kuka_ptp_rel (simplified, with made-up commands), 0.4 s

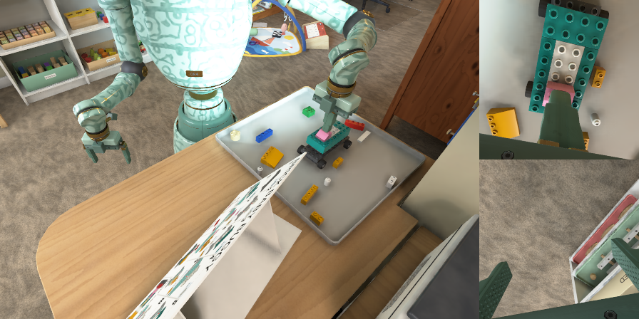R joints 6 -2 11 103 136 123 126, 371 -295 669, 0 0 -100, 0 100 0, 110. L joints 37 66 -26 108 114 -123 22, 432 415 896, 1 0 -100, 75 67 1, 0. Torso joints 293. Base. Camera 1057 169 1440, -67 0 -74, -2 100 1

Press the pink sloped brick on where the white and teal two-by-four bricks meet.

R: PTP_REL {A1 -0.12, A2 0.03, A3 0.13, A4 0.14, A5 0.16, A6 -0.04, A7 -0.08}
L: PTP_REL {A1 1.56, A2 0.94, A3 -0.66, A4 0.89, A5 1.99, A6 -1.09, A7 1.49}
L: GRIP(0.4)
